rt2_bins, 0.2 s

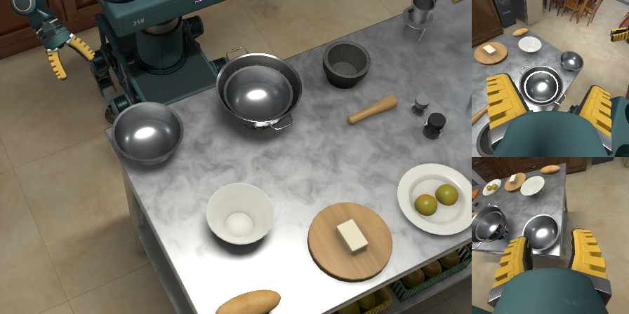R 433 -380 284, 78 24 -57, 20 -97 -14, 58. L 501 173 410, 47 -73 -50, -84 -55 1, 87. Camera 1580 -590 1695, -45 27 -85, 46 89 4

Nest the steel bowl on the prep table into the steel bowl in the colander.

0 132 133 94 147 141 116 121 128 128 128 128 128 128 1
